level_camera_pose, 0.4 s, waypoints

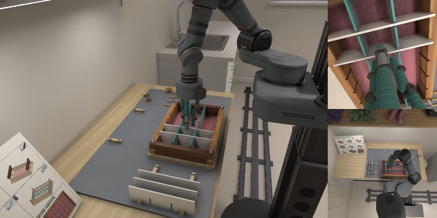R 81 565 839, -1 100 0, -98 -1 -21, 28. Base. Camera 671, -2 50 86, 100 3 0
R520641460499600500402499479028 B500500500

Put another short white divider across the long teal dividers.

R517633449500600500402500479028
